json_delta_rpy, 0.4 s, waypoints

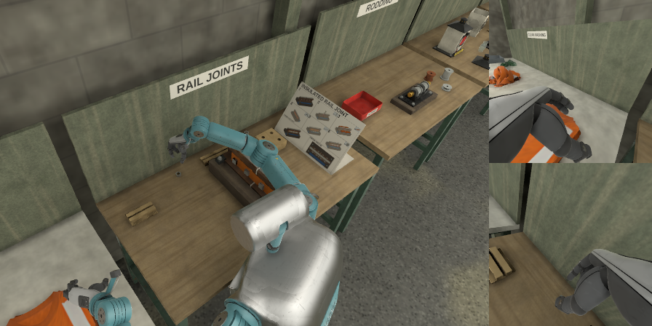R 681 -267 196, -6 18 -98, 99 -9 -8, 23, tips 15 20 125, 16 74 126, 6 44 74. L 549 332 243, 45 -54 -71, -77 -64 0, 71, tips 16 -3 124, 24 -90 125, 6 -90 125. Base. Camera -15 534 1329, 29 -61 -74, -86 -50 8

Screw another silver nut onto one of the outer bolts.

{"right": {"position": {"x": 46.5, "y": -47.3, "z": -129.7}, "rotation": {"roll": -30.0, "pitch": -1.2, "yaw": 4.0}, "thumb": {"thumb_x": 0.4, "thumb_y": -0.3, "thumb_z": 0.1}, "index": {"index_x": -0.1, "index_y": -0.7, "index_z": 0.2}, "middle": {"middle_x": 0.0, "middle_y": 0.0, "middle_z": 0.1}}, "left": {"position": {"x": 0.0, "y": -0.3, "z": 0.1}, "thumb": {"thumb_x": 0.0, "thumb_y": -0.5, "thumb_z": 0.0}, "index": {"index_x": -0.4, "index_y": -0.6, "index_z": 0.1}, "middle": {"middle_x": 0.0, "middle_y": -0.2, "middle_z": 0.0}}}
